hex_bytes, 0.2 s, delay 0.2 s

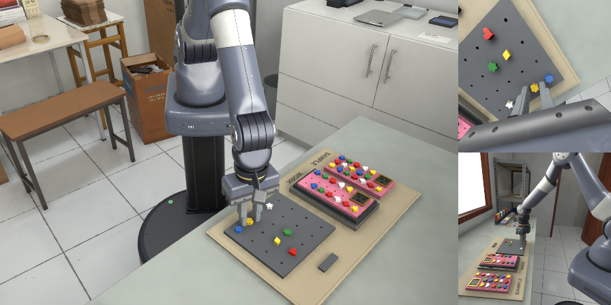R 42 617 602, 0 100 0, -91 0 -41, 22. Base. Camera 1470, 0 59 81, 100 1 0

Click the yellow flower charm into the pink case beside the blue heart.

800800800800800800FFF800800800
